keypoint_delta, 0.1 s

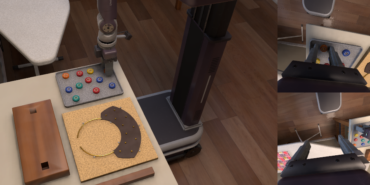R -108 690 1177, 0 100 0, 36 0 -93, 94. L -63 900 912, -1 100 0, 35 0 -94, 38. Base. Camera 924, 5 75 66, 100 -7 0

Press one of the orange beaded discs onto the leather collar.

R500500500 L501506500499500500499499500 B500500500
